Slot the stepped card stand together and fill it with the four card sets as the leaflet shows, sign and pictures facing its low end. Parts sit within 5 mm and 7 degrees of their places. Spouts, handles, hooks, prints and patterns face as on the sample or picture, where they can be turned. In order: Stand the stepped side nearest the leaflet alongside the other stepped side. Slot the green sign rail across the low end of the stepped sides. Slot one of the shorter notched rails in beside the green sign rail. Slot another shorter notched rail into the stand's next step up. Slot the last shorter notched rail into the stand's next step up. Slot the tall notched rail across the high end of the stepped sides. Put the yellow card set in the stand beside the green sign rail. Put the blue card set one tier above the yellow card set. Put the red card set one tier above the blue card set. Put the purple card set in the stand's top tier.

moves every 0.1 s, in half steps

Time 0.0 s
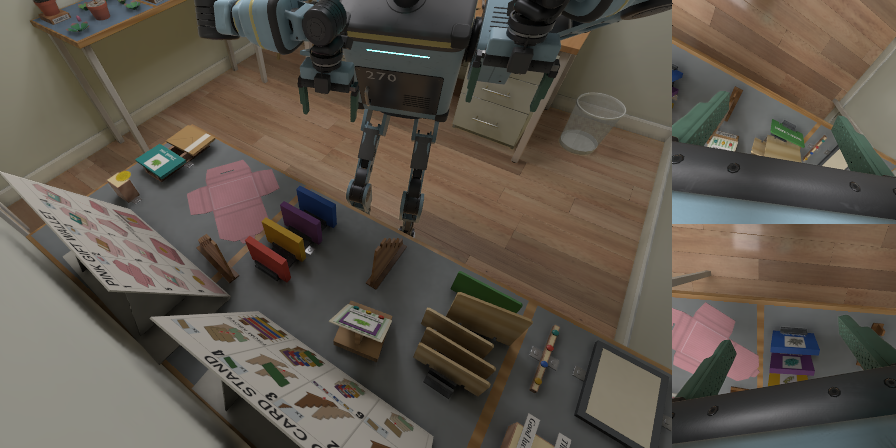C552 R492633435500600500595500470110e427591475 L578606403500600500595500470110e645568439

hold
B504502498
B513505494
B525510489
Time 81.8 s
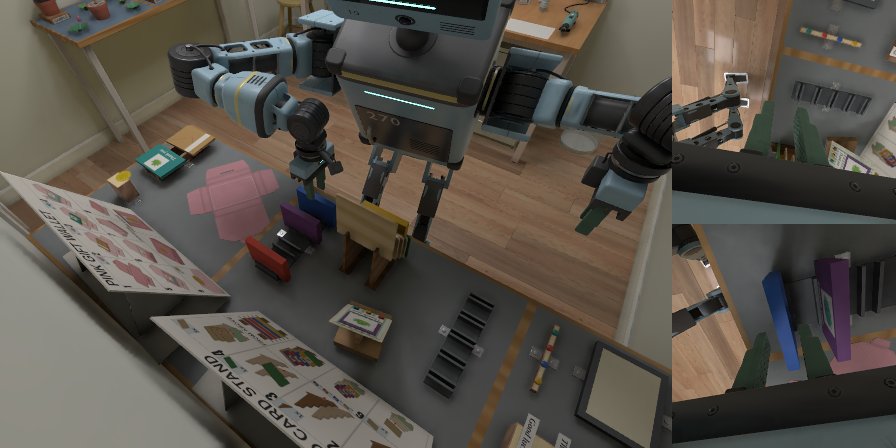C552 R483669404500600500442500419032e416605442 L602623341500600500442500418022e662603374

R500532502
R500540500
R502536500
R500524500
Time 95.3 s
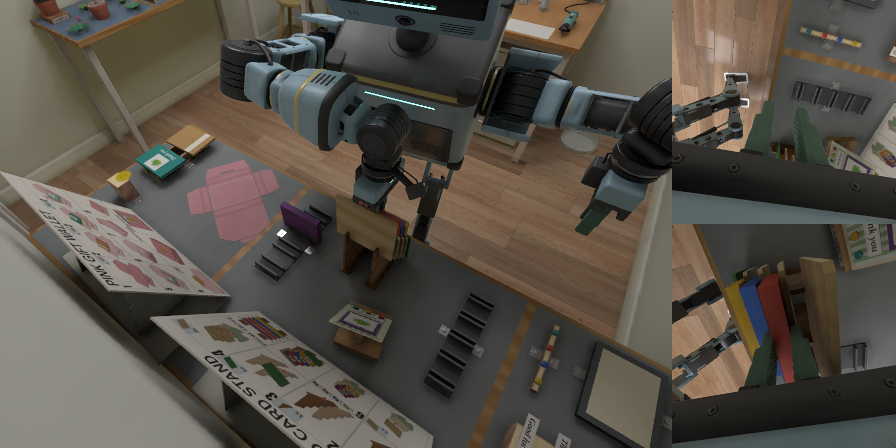C552 R517648367500600500443500418016e454589412 L602623341500600500442500418022e662603374

hold
R500502500
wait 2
R500502500500500500516
hold
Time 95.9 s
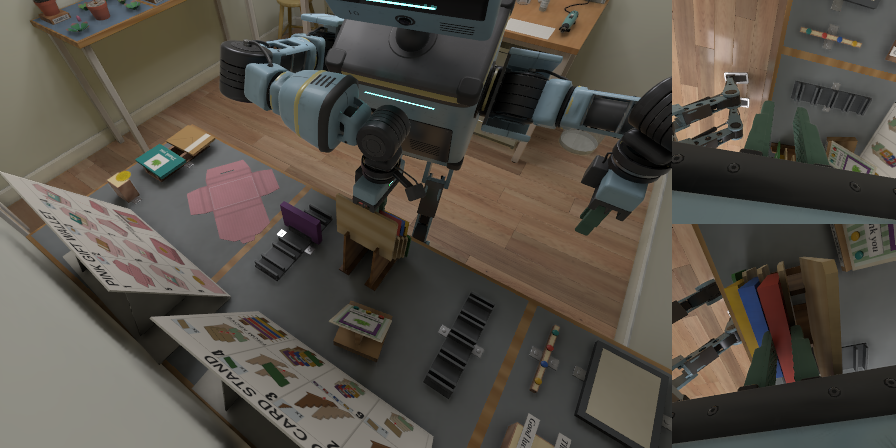C552 R517649367500600500443500418023e454590412 L602623341500600500442500418022e662603374

hold
hold
R500492500
R500478500
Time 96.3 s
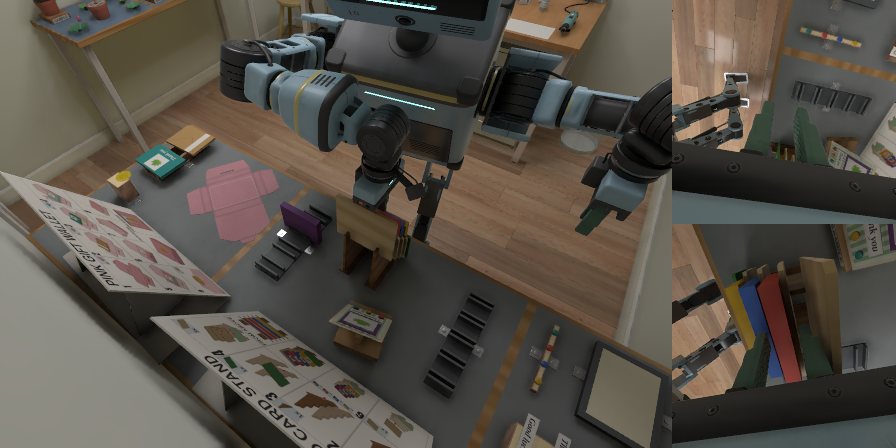C552 R517648367500600500443500418032e454590412 L602623341500600500442500418022e662603374

R499462504500506500500e504474509
R496448513500514500500
R491450526500526500500
R486470543500544500500
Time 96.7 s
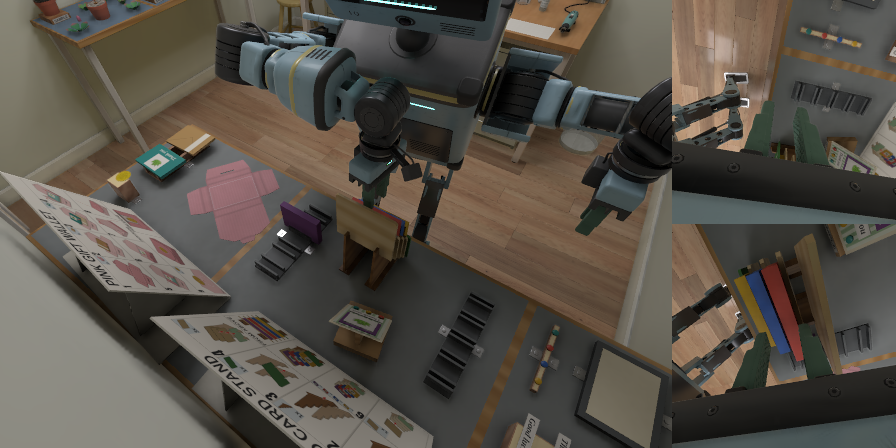C552 R516638371500600499430500428032e453583415 L602623341500600500442500418022e662603374

R482492554500556500500
R481506559500562500500
R481516561502566500500e470472536
R482522563502566500500
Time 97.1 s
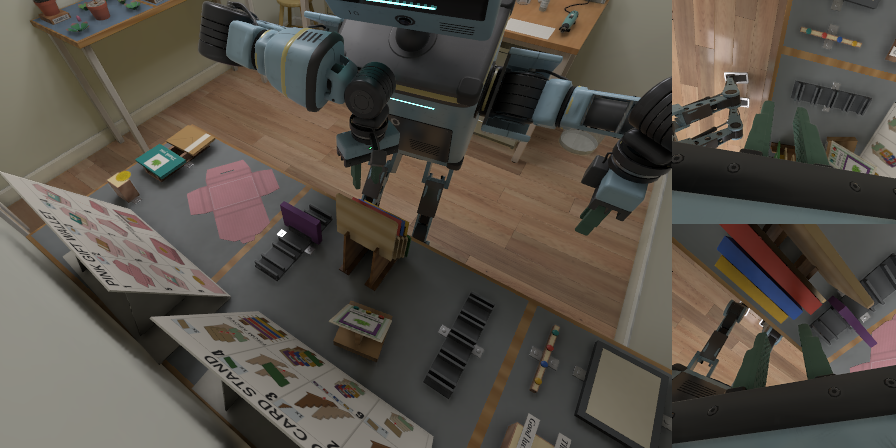C552 R512640385500600500405500469032e446577423 L602623341500600500442500418022e662603374

R479524561500566500500
R476526556500566500500e469496529
R474526552500566500500e462508526
R471526549502566500500
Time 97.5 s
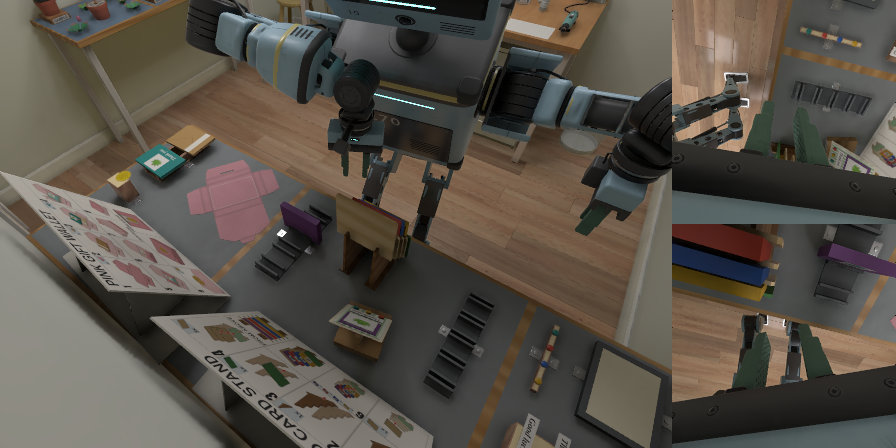C552 R506645397500600499402500519032e439576430 L602623341500600500442500418022e662603374

R470526543502568500500e469506527
R469524539500568500500e464518523
R464526534500566500500e467514527
R461526528500566500500e470506532
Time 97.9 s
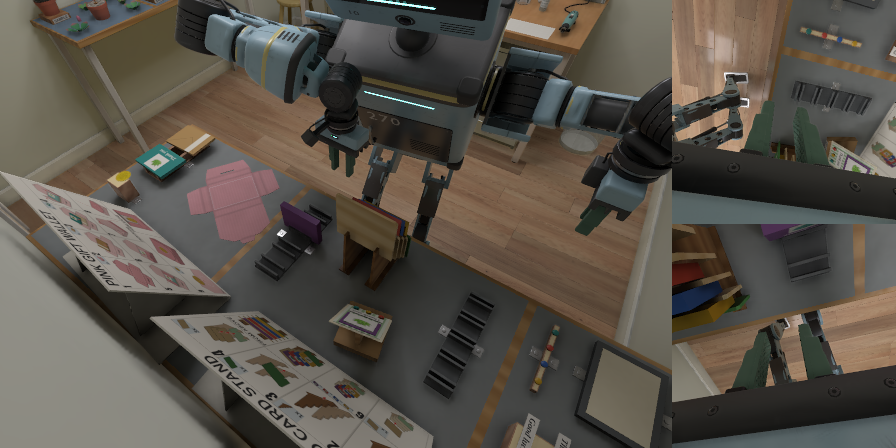C552 R499651405500600500424500565032e431578436 L602623341500600500442500418022e662603374

R458526523500566500500e463522530
R454524517500566500500e461526530
R451524512500566500500
R448526506500566500500
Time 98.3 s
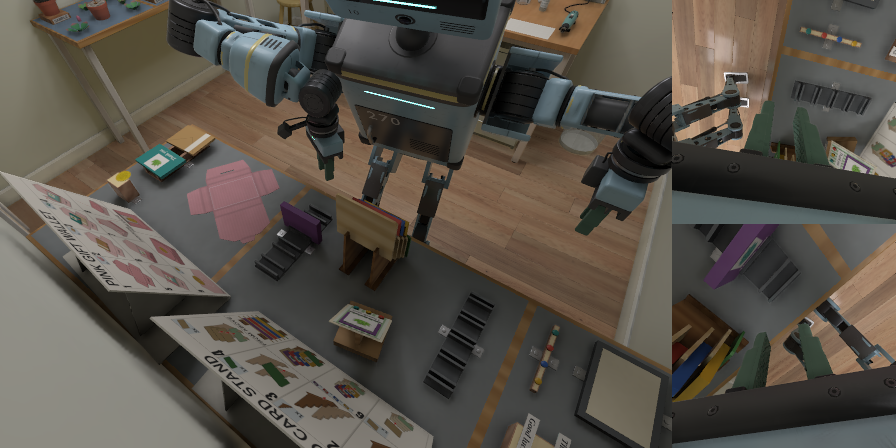C552 R488657409500600499465501594032e423582443 L602623341500600500442500418022e662603374

R445526499500566500500
R440526494500566500500
R438524488500564500500e480512534
R433524481500566500500
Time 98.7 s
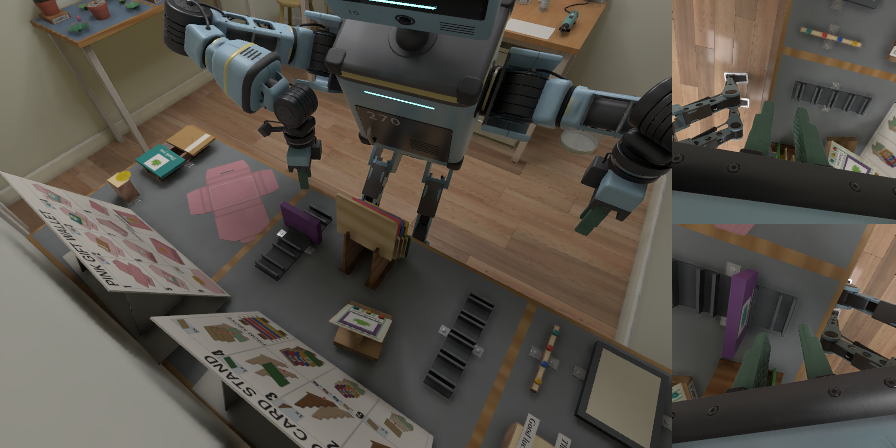C552 R475663407500600500515500599032e417586452 L602623341500600500442500418022e662603374

R432524475500564500500
R433524472500558500500
R444518474500548502500
R461512479500534502500
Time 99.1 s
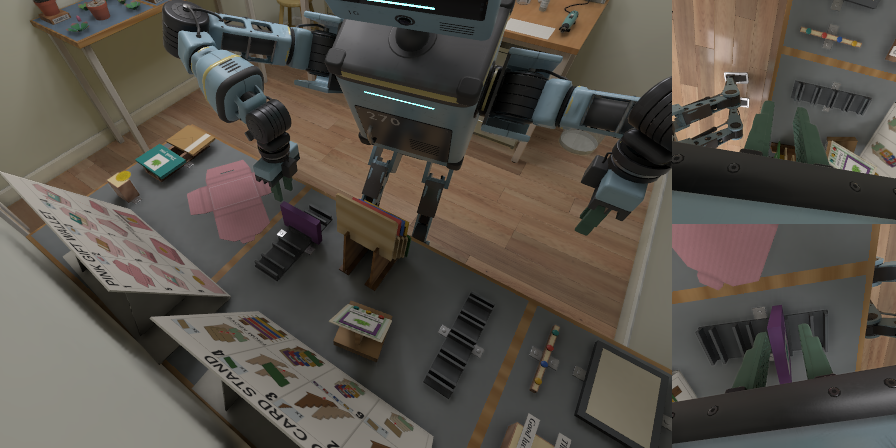C552 R461667401500600500553500585032e413590457 L602623341500600500442500418022e662603374

R479506488500518500500
R491502496500506500500
hold
hold
R502500500
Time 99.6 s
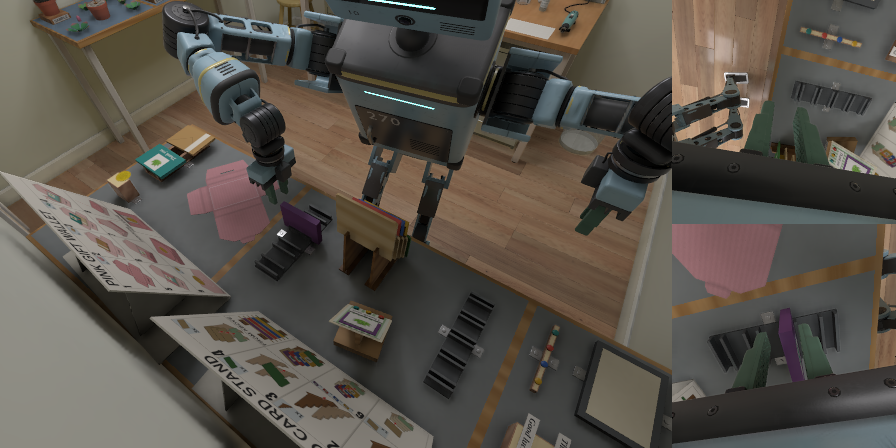C552 R459668400500600500558500582032e413591457 L602623341500600500442500418022e662603374

hold
hold
R502500500
hold
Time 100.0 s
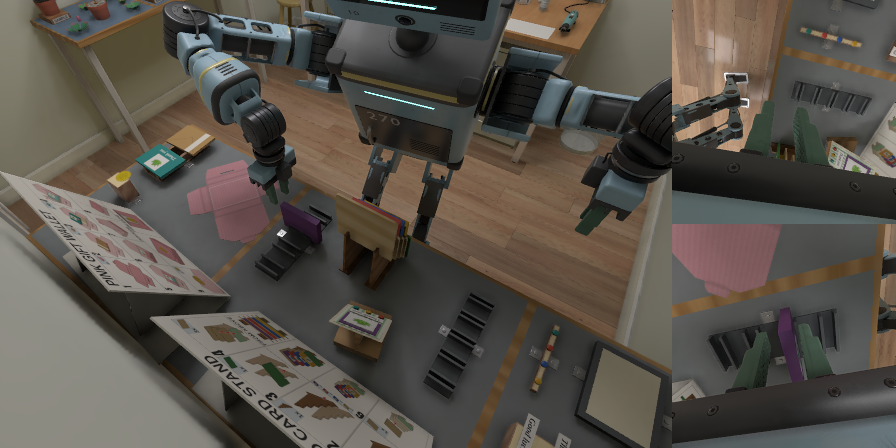C552 R460668400500600500558500582032e413591457 L602623341500600500442500418022e662603374

hold
hold
R500514498500498500500
R500532498e502510487
R500554498500498500500e499518484
